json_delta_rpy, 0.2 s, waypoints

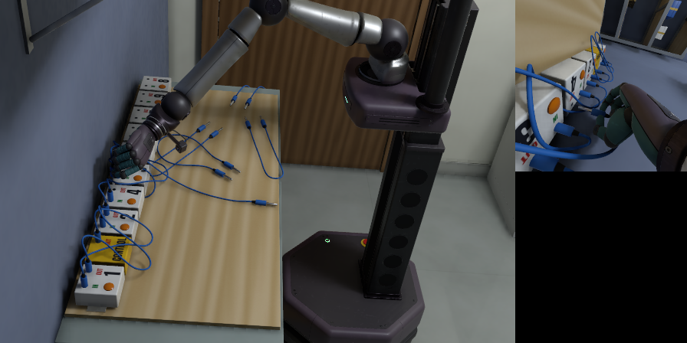R 762 373 121, 87 23 -44, -24 97 5, 2, tips 17 34 106, 18 57 108, 7 45 63, -10 43 56, -22 42 50. Base. Camera 455 1613 1111, -4 -79 -61, -100 -1 7

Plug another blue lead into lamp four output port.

{"arm": {"position": {"x": -26.2, "y": 24.2, "z": -7.3}, "rotation": {"roll": 0.1, "pitch": 0.1, "yaw": 0.0}, "grip": 0.00, "thumb": {"thumb_x": 0.4, "thumb_y": 7.0, "thumb_z": -3.2}, "index": {"index_x": 1.2, "index_y": -7.8, "index_z": -3.9}, "middle": {"middle_x": 0.0, "middle_y": 0.0, "middle_z": -0.1}, "ring": {"ring_x": -0.1, "ring_y": 0.2, "ring_z": -0.1}, "little": {"little_x": 0.6, "little_y": -0.4, "little_z": 0.3}}, "base": {"forward": 0.0, "left": -0.4, "turn_left": 0.0}}
